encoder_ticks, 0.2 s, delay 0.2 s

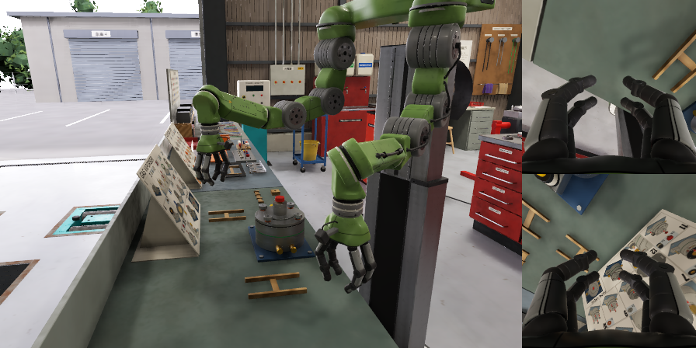R joints 0 11 54 45 125 141 103, 578 -197 188, -1 0 -100, 92 38 -1, 32, tips 19 -24 146, 18 24 147, -18 24 147, -18 -24 147. L joints 20 -3 62 36 141 118 -139, 515 354 100, -1 0 -100, 18 -98 0, 37, tips 19 27 146, 18 -26 147, -18 -26 147, -18 27 146. Torso joints 847. Base. Camera 990 839 519, -48 -83 -28, -87 50 -1
2049,2168,2658,2556,3476,3652,3217,32,19,-24,146,18,24,147,-18,24,147,-18,-24,147,2275,2010,2758,2461,3647,3386,464,37,19,27,146,18,-26,147,-18,-26,147,-18,27,146,847,0,0,2048

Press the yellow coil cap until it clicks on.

2050,2171,2654,2559,3479,3645,3221,32,19,-24,146,18,24,147,-18,24,147,-18,-23,147,2274,2011,2758,2460,3646,3386,464,38,19,27,146,18,-27,146,-18,-27,146,-18,27,146,847,0,0,2048
